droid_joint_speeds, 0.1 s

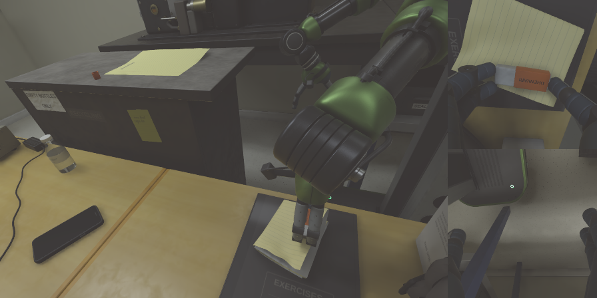R joints -30 0 66 21 -107 33, 275 -68 815, -11 -8 -99, 99 -5 -10, 126, tips 0 -75 146, 12 74 147, -12 74 147. L joints 61 -1 73 18 -107 28, 247 450 835, 0 0 -100, -2 -100 0, 57, tips 0 37 145, 12 -37 147, -12 -36 146. Torso joints 838. Camera 252 729 1219, 38 -70 -60, -91 -38 -13

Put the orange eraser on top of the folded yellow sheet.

[0.00, 0.00, 0.00, 0.00, 0.00, 0.00, 0.00, 0.000, 0.000, 0.000, 0.000, 0.000, 0.000, 0.000, 0.000, 0.000, 0.09, 0.10, -0.35, -0.07, 0.22, -0.16, 0.67, 0.000, 0.000, 0.000, 0.000, 0.000, 0.000, 0.000, 0.000, 0.000, 0.000]
